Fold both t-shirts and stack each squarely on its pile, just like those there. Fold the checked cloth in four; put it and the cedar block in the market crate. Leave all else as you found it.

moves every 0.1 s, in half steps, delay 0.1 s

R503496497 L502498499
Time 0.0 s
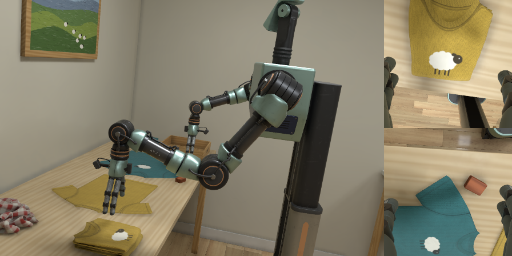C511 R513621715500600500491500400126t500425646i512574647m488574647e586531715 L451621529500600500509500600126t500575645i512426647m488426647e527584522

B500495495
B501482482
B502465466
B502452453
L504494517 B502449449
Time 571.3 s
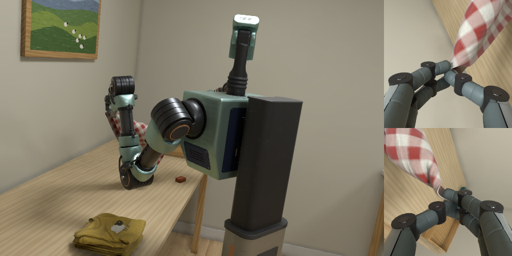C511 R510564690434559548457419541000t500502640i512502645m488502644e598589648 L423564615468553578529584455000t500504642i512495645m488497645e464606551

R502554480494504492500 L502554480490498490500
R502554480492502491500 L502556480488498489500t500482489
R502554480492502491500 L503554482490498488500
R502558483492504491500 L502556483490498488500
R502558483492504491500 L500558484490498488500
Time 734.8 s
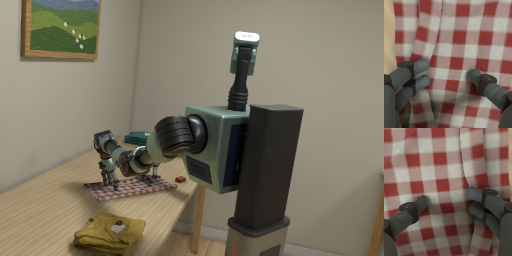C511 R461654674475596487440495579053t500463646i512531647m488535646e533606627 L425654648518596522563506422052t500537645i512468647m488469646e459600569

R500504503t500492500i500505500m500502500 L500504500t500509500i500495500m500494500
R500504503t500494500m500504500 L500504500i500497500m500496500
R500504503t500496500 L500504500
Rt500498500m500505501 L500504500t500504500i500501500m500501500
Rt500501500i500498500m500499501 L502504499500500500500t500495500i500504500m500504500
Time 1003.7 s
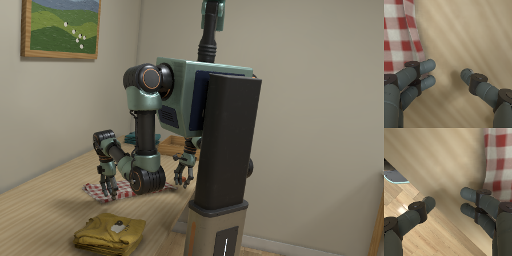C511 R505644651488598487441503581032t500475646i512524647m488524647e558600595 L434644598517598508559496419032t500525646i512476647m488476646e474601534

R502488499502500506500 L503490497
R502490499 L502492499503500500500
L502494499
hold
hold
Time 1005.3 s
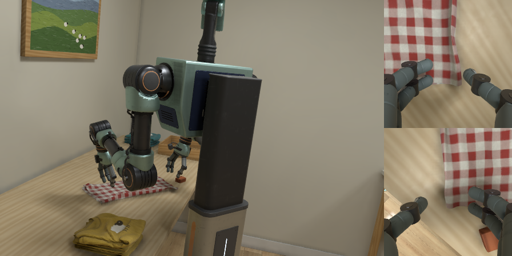C511 R492633664477597491441494581054t500464646i512535647m488535647e550602611 L427635616519596521561505421041t500529646i512472647m488472646e464601547

R453466546500502510500 L476468563511500494500
R453464546500502510500 L475468564509500492500
R453464546502502512500 L475468564508500494500
R453464546502504509500 L475468564508500494500
R453462546502504509500 L476468566505500493500
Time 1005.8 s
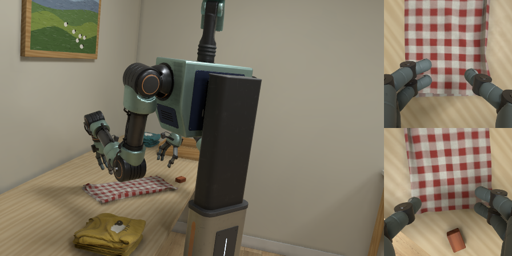C511 R479625677469595492444488582069t500456646i512542647m488542647e542600625 L420627633524593528561508421042t500530646i512471647m488471646e453599560

R450460546501502507500 L476466566503500495500
R453462546499502506500 L478466565502500496500
R453460546 L475464564499502498500
R454460545 L476464563497502503500
R453460543500498500500 L478464565494500505500
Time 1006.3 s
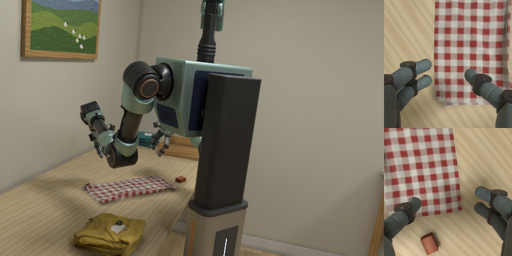C511 R467615690465593492446486583069t500456646i512542647m488542647e531594639 L414619651528592528560506421042t500530646i512471647m488471646e443590577

R454460545499496496500 L479464563489498509500
R453458546497496493500 L479462563486498514500
R454458545497496490500 L479462563485498517500
R454458542498496488500 L479462563484498518500
R456460538498494488500 L483464558483498517500
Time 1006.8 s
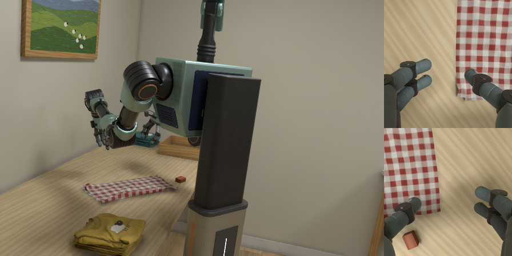C511 R454605702471595489442492581069t500456646i512542647m488542647e516579653 L408610668518597518561503421042t500530646i512471647m488471646e439574596

R462464533498494488500 L485468548484498515500
R470468530498496491500 L486472540489498514500
R473472524499498493500 L489474534490498513500
R483480517499498496500 L492482525492498509500
R488484510500498497500 L495486517495498507500
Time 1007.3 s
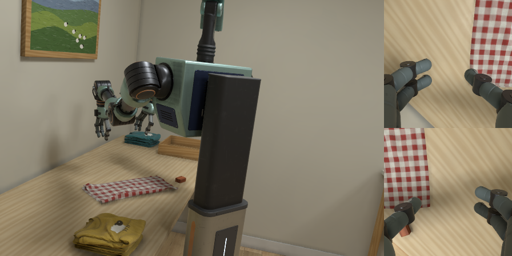C511 R445598710480597485439499579069t500456646i512542647m488542647e507564662 L404604680506600505562500422042t500530646i512471647m488471646e436557607

R495490504 L498492504
hold
L502496496
hold
hold
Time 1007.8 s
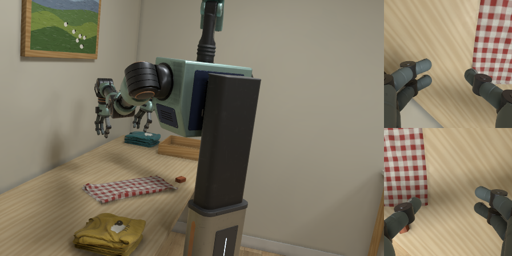C511 R444596712481597485438500579069t500456646i512542647m488542647e507562663 L403603681504600503563500422042t500530646i512471647m488471646e436554608

hold
hold
L502496496
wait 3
B500499501
B499496505
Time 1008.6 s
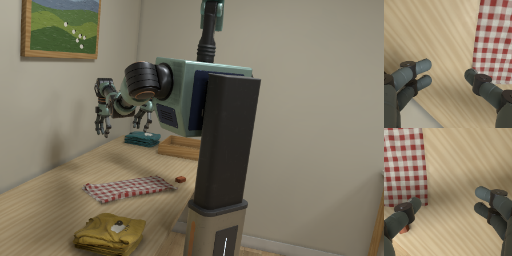C511 R444596712481597485438500579069t500456646i512542647m488542647e507562663 L403602682504600504563500422042t500530646i512471647m488471646e436554608

B498490510
B497484516
B497479521
B496473527
B496468532
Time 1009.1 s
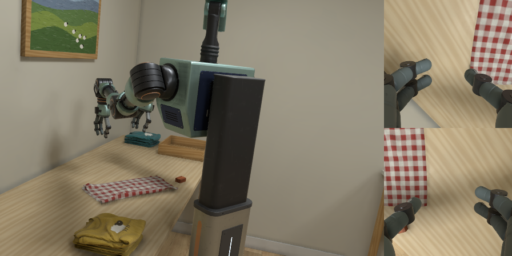C511 R443596711482597484434500575069t500456646i512542647m488542647e508562666 L403602679504600504567501425042t500530646i512471647m488471646e441554607

B495463537
B495459542
B494454546
B494450550
B493445555
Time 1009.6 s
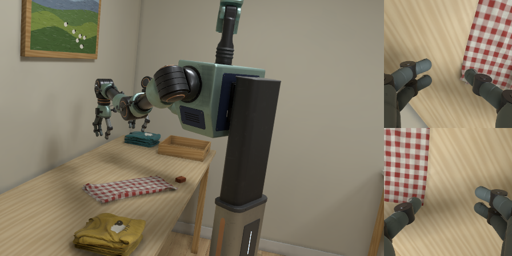C511 R439596710484597482424500565069t500456646i512542647m488542647e511562676 L405602672503600504577501436042t500530646i512471647m488471646e454554606

B493442558
B493439561
B493436565
B493431570
B493430571
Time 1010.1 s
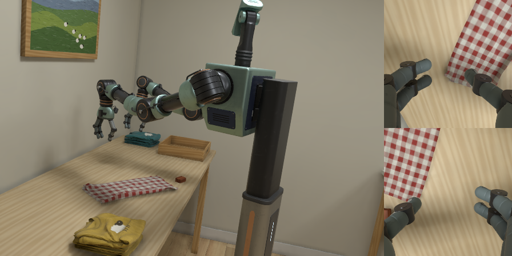C511 R436596707488597479413500549069t500456646i512542647m488542647e512562686 L409602663502600505588501452042t500530646i512471647m488471646e468554608

B493426574
B493424576
B492423577
B492422578
B492422578
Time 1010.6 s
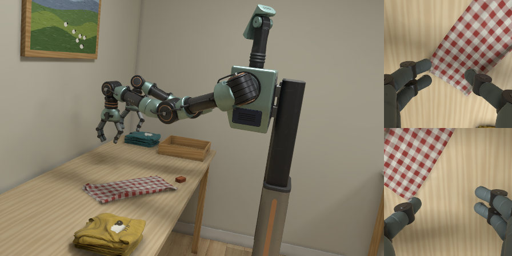C511 R431596702495597477402500521069t500456646i512542647m488542647e509562706 L418602653501600505598501480042t500530646i512471647m488471646e492554618

B493423578
B493423579
B493424577
B493422578
B492423576
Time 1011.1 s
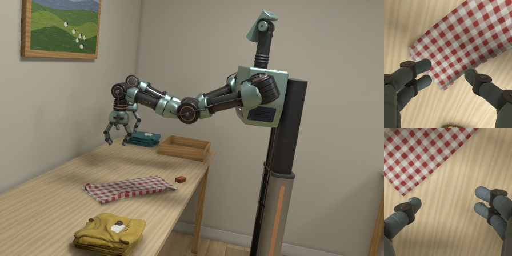C511 R427596696502597476400500493069t500456646i512542647m488542647e502562722 L429602645499600505600501508042t500530646i512471647m488471646e510554632

B492426574
B493430571
B493432569
B493434567
B493438563
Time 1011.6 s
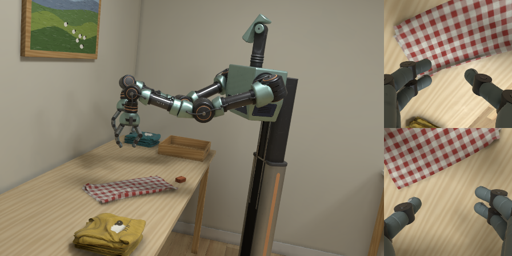C511 R426596690508597477405500467069t500456646i512542647m488542647e492562734 L441602641498600505594501534042t500530646i512471647m488471646e522554649

B494441560
B494445555
B494448552
B494452548
B494458543
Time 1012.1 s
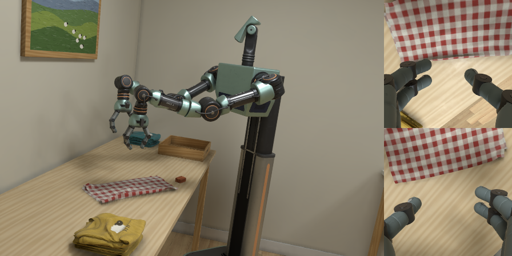C511 R426596685512597479414500449069t500456646i512542647m488542647e482562741 L451602640497600504585501552042t500530646i512471647m488471646e528554664

B494461539
R504498499 B495467533
B496471529
B497478523
B498483518
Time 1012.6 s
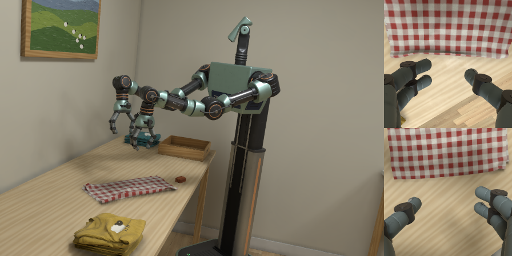C511 R427596682515597481421500438069t500456646i512542647m488542647e475562744 L457602641496600504578501562042t500530646i512471647m488471646e531554673

B498488512
B499494506
hold
hold
hold
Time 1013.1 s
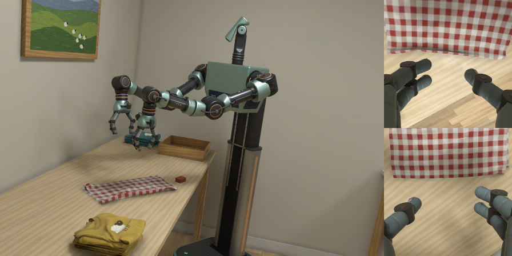C511 R427596681515597481423500436069t500456646i512542647m488542647e474562745 L458602641496600504576501565042t500530646i512471647m488471646e531554675

hold
hold
hold
R503500503 L504500502
R504510502e496506498 L504510502e499504496
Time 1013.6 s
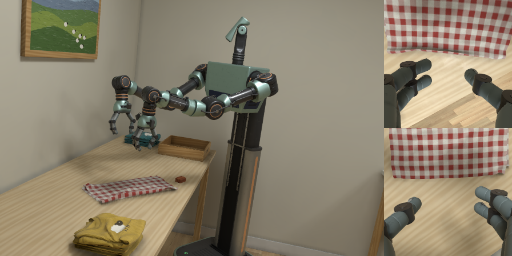C511 R427596681515597481423500436069t500456646i512542647m488542647e474562745 L458602641496600504576500565042t500530646i512471647m488471646e531554675

R503522500e496520498 L504524502e499518496
R503536500e496532498 L504536502e499532496
R503544500e499538498 L503544500e499536496
R503552500e500542500 L503550500e499538496
R501546502e497540500 L504546502e499538496
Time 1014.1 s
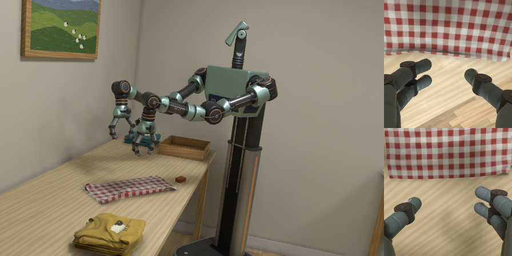C511 R427605681515597481423500436069t500456646i512542647m488542647e474571745 L458611641496600504576501565042t500530646i512471647m488471646e531564675

R503544503e497540500 L504546502e499538496
R503538503e496538498 L504540502e497536497
R504540502e497538497 L504538502e497536497
R503540500e496536498 L504538502e497536497
R503542500e499538498 L504542502e497536497
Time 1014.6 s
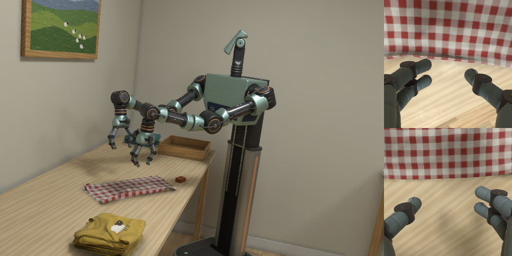C511 R427617681515597481423500436069t500456646i512542647m488542647e474583745 L458623641496600504576501565042t500530646i512471647m488471646e531575675

R501540502e496538498 L503542503e497536497
R501540502e496538498 L501542502e497536497
R503542503e496540498 L504542502e499538496
R504538502e499538498 L504538502e499536496
R504540502e499538498 L504538502e499536496
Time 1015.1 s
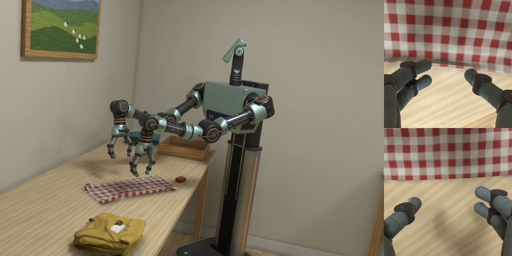C511 R427628681515597481423500436069t500456646i512542647m488542647e474594745 L458635641496600504576500565042t500530646i512471647m488471646e531586675

R503538500e496536498 L504538502e497536497
R501530502e495532497 L503528500e496532495
R501516502e495524497 L503518500e496524495
hold
R503498500
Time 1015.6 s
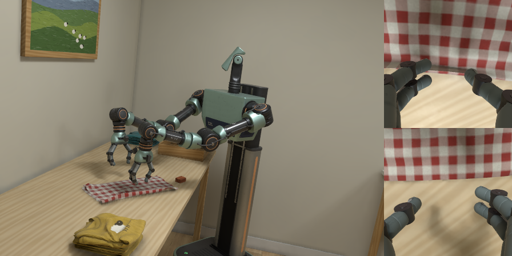C511 R427636681515597481423500436069t500456646i512542647m488542647e474602745 L458642640496600504576500565042t500530646i512471647m488471646e531595675

hold
hold
hold
L501508504t500501500i500499500m500499500
L499514506t500503500i500497500m500497500
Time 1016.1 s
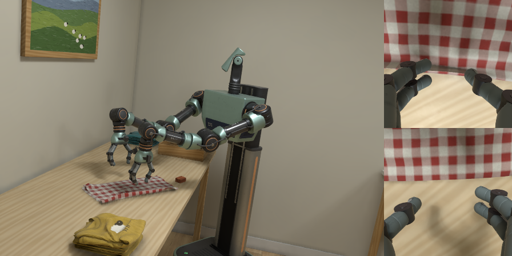C511 R427636681515597481423500436069t500456646i512542647m488542647e474602744 L458642641496600504576501565042t500530646i512471647m488471646e531594675

L498524507
L498528507497500500500
L499530506
L499530506
L503526503
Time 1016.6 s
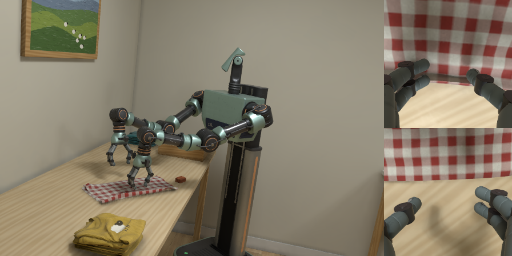C511 R427636681515597481423500436069t500456646i512542647m488542647e474602744 L457650642497600503576501565048t500533646i512468647m488468646e531594676

L503520503
hold
L503502500
hold
L504498502
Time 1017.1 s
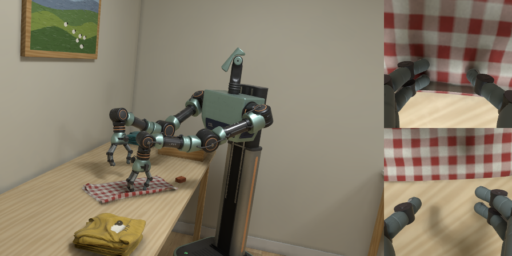C511 R427636681515597481423500436069t500456646i512542647m488542647e474602745 L457653642497600503576501565048t500533646i512468647m488468646e531594676

hold
L504500502
L504504502
L504506502
L504506502
L504506502
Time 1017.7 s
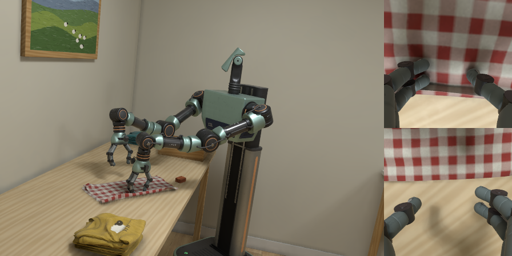C511 R427636681515597481423500436069t500456646i512542647m488542647e474602745 L457655642497600503576501565048t500533646i512468647m488468646e531595676

L503508503
hold
hold
hold
hold
R501498502 L504506502502500499500m500499501
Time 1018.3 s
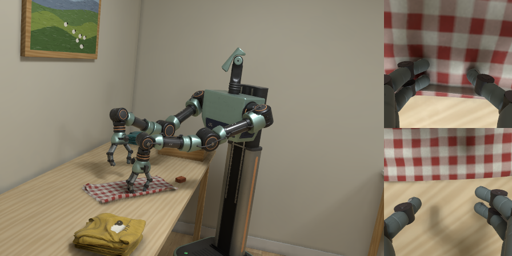C511 R427636681515597481423500436069t500456646i512542647m488542647e474602744 L457655642497600502576501565048t500533645i512468647m488469646e531593675

hold
hold
Lm500498501
hold
L505508503t500499500m500497501
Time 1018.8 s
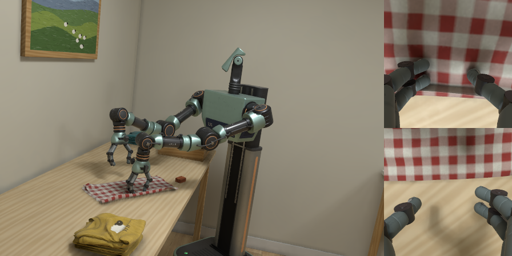C511 R427636681515597481423500436069t500456646i512542647m488542647e474602745 L457655642497600503576500565048t500534646i512468647m488469646e530592675

hold
hold
Lm500497501
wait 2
Lt500497499i500502499m500501500
L505506503t500494499i500505499m500504500
Lt500490498i500507499m500507499
L505506503i500507499m500507499
Lt500490498i500508499m500510499
L507506505t500494499m500507499
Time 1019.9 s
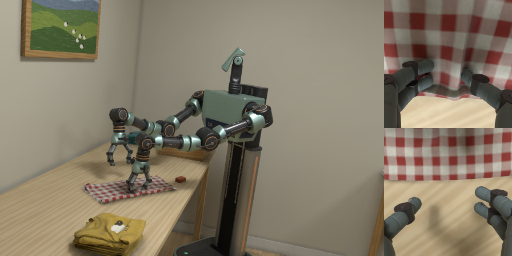C511 R427636681515597481423500436069t500456646i512542647m488542647e474602745 L456655642497600503576501565030t500523643i512477645m488475645e530593675

Lt500496500m500505500
Lt500499501
L505506503t500501501i500500501m500501501
Lt500502501m500500501
Li500499501
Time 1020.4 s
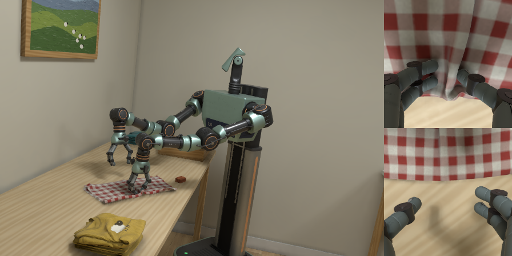C511 R427636681515597481423500436069t500456646i512542647m488542647e474602745 L456655642497600503576501565024t500520644i512480645m488480645e530592675

Lt500503501i500498501m500498501
Lt500503502m500498502
Lt500503502i500497501
Lt500501501i500500501m500499501
Lt500496499i500505499m500503500
Lt500490497i500510498m500507498
Lt500486495i500512496m500510497
Lt500483493i500514495m500513496
